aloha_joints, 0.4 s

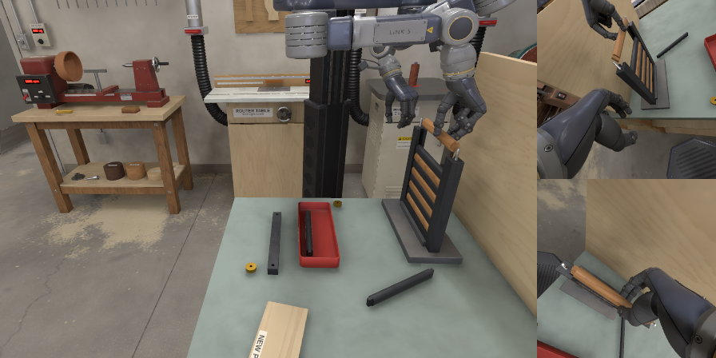R joints 32 93 -88 84 96 -75 -10, 497 -98 303, -17 -30 -94, 45 83 -34, 12, tips 15 32 124, 23 59 125, 6 58 126, -10 43 56, -22 42 51. L joints -15 106 -115 132 65 -92 149, 254 3 247, 0 0 -100, -100 0 0, 33, tips 15 -23 124, 23 -71 125, 6 -70 125, -10 -41 66, -22 -39 59. Torso joints 690. Base. Camera 973 -790 578, -80 37 -47, 44 90 -3
[-0.254, 1.848, -2.014, 2.299, 1.133, -1.604, 2.603, 0.34, 0.015, -0.023, 0.124, 0.023, -0.071, 0.125, 0.006, -0.070, 0.125, -0.010, -0.041, 0.066, -0.022, -0.039, 0.059, 0.561, 1.626, -1.537, 1.473, 1.673, -1.318, -0.166, 0.12, 0.015, 0.032, 0.124, 0.023, 0.059, 0.125, 0.006, 0.058, 0.126, -0.010, 0.043, 0.056, -0.022, 0.042, 0.051, 0.690, 0.000, 0.000, 0.000]

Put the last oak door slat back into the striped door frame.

[-0.253, 1.848, -2.015, 2.299, 1.132, -1.604, 2.603, 0.35, 0.015, -0.023, 0.124, 0.023, -0.071, 0.125, 0.006, -0.070, 0.125, -0.010, -0.041, 0.065, -0.022, -0.039, 0.059, 0.561, 1.615, -1.541, 1.469, 1.667, -1.313, -0.180, 0.00, 0.015, 0.052, 0.117, 0.022, 0.050, 0.122, 0.005, 0.047, 0.121, -0.011, 0.043, 0.056, -0.021, 0.041, 0.052, 0.690, 0.000, 0.000, 0.000]
